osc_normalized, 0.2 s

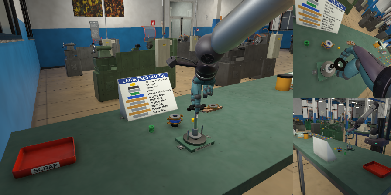R 494 -87 151, 1 -1 -100, 73 -68 1, 44, tips 15 15 124, 24 74 125, 7 75 125, -10 42 56, -22 42 51. Base. Camera 73 385 395, 80 -50 -32, -54 -84 -3

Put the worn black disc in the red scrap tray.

[0.029, 0.070, 0.069, -0.010, -0.002, 0.048, 0.38, 0.000, 0.000, 0.000, 0.000, 0.000, 0.000, 0.000, 0.000, 0.000, 0.000, 0.000, 0.000, 0.000, 0.000, 0.000, 0.000, 0.000, 0.000]
